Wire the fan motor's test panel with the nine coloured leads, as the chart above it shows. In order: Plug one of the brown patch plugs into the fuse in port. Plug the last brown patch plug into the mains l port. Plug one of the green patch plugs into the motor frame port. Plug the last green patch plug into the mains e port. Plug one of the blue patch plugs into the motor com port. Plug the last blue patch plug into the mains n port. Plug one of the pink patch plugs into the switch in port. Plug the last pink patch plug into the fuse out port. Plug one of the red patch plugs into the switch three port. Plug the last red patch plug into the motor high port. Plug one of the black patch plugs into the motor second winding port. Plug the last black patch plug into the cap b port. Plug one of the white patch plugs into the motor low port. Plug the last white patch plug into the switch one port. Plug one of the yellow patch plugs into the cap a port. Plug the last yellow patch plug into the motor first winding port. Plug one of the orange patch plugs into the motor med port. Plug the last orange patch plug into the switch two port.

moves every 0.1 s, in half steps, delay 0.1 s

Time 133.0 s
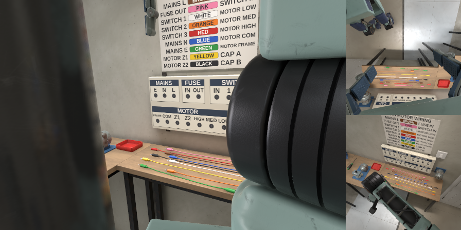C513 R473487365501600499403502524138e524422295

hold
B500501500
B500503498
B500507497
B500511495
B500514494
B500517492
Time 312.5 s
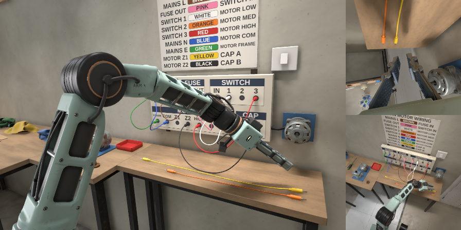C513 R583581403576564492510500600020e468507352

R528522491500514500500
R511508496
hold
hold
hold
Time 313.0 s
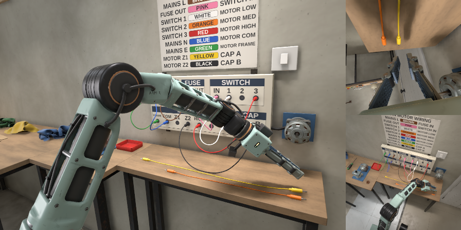C513 R586584402575564488516500599020e472510355

R500518500
R502536500
R502544500
R500538500
R500532498
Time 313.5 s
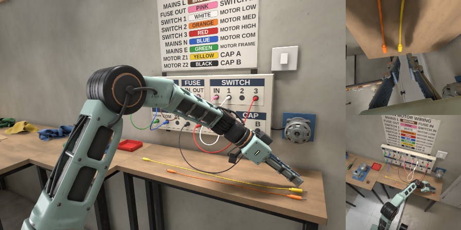C513 R586592402576564488516500599020e473512358

R500528500
R500524500
R500520500
R500512500
hold
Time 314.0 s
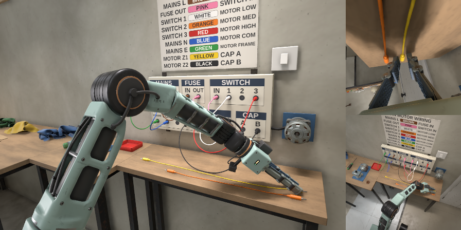C513 R586597402576564488516500599020e474513360

hold
R500506500500500500490
R500506500500500500490
R500504500500500502490
R500504502502500502487
hold
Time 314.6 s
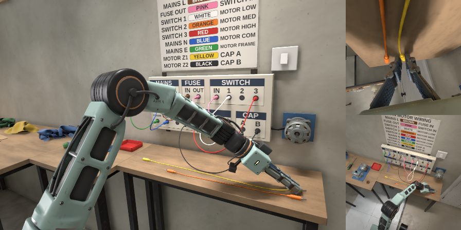C513 R587597401576564487516501599011e474513360

hold
hold
hold
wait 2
R497482504
R493458503500494502500
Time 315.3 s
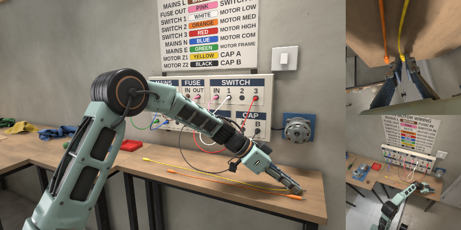C513 R586597401576564488516500599010e473512359

R484438499501484506500
R474434497500476510500
R464438498500470512500
R457446501500466512500
R451454502500464512500
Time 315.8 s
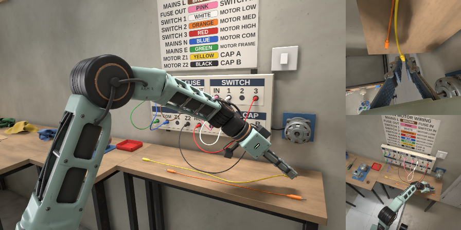C513 R580582402572570502496500600010e466503344

R443460502498466512500
R431468502496464510500
R421478500497464508500
R417484500497464508500
R414486501497464508500
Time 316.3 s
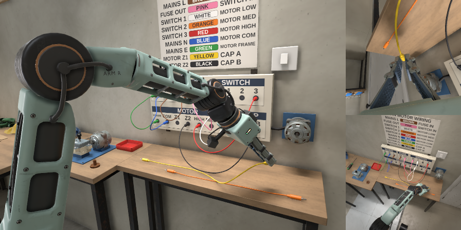C513 R559572402560576525461500592010e452498329

R417484512497464508500
R419482524497464506500
R424480539497464504500
R428476550498462502500
R439476556500462500500
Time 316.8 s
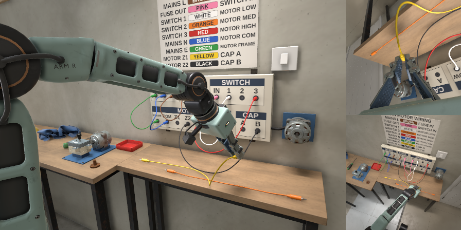C513 R540568408547578540435500576010e442496323

R456478551505464497500
R487488538514468492500
R521496522518472489500
R552506515521480487500
R569506524519488487500
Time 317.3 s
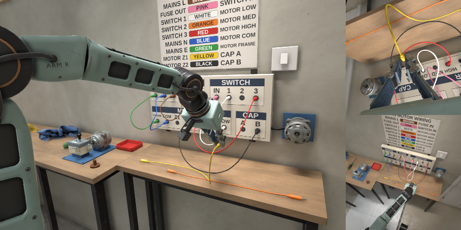C513 R536564419537571560416499554010e444496324

R566506550512496492500
R558500575
R551498588
R548496588
R536496571502500498500
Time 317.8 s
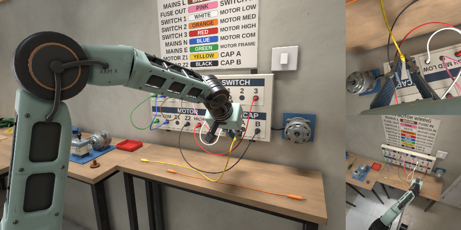C513 R554564438538565565414500551010e461501337

R524498549
R512496524
hold
R500498500
hold
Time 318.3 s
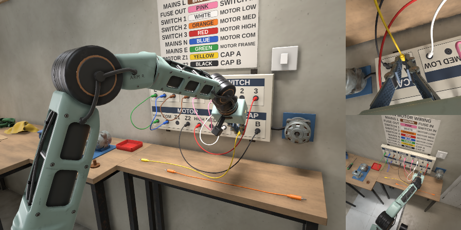C513 R557564445539564566414500551010e465503342

R502500502
R506498509500498500500
R513498519498496500500
R514500523
R511500520
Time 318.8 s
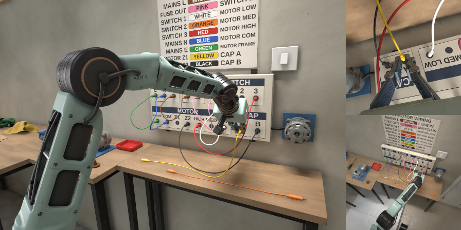C513 R559564447538565566413500549010e468505345

R504500511502500500500
hold
R501500504
hold
R501500504
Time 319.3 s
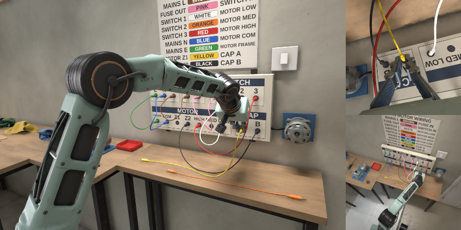C513 R560564449537565566413500549010e469505345

R506500513502500498500
R512500522
R516500527505500497500
R516500527
R514500527
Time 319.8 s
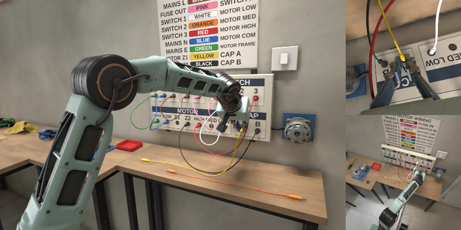C513 R562564451537564567413500549011e471507347

R510500522
R506500513502498498500
R501500504500498498500
R500500502
hold
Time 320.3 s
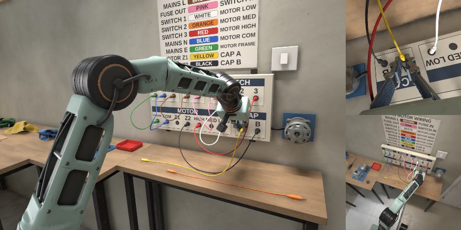C513 R562564451538564567413500549010e471506347

hold
R500500502500500500510
R498498500
R490488486
R482476466500498500506
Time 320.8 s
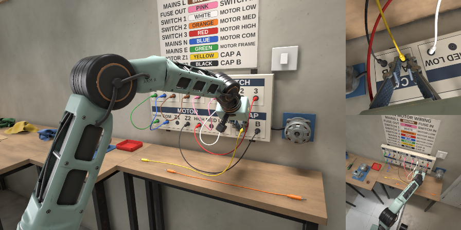C513 R561563450538564567413500549020e469505346

R468474442
R457482423
R450494412
R447504409498500502500
R447510409
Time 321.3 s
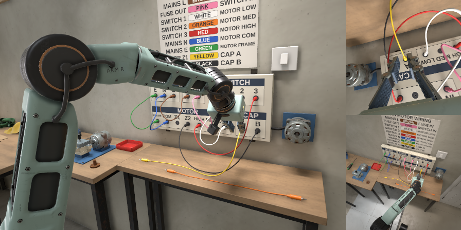C513 R549559430538564567413500549022e455498331

R445512409498498502500
R443520429498488502500
R439530455498476500500
R438534485500468500500
R434534505500462502500
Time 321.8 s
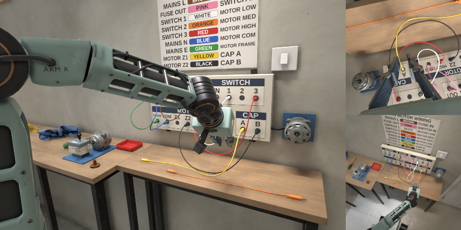C513 R533565415528564572406501535022e442496321

R433532523500462502500
R432534531500462500500
R429534536500462500500
R430532538500464502500
R429530544500462502500
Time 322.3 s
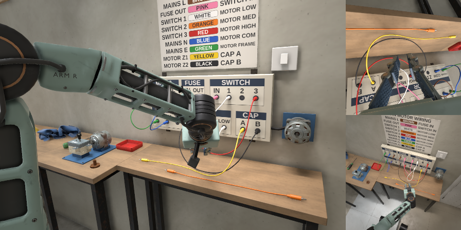C513 R515574423501564577400500501022e446496324

R431528547500462500500
R430522551500462500500
R432514553500464500500
R433512557500464500500
R430510561500464500500
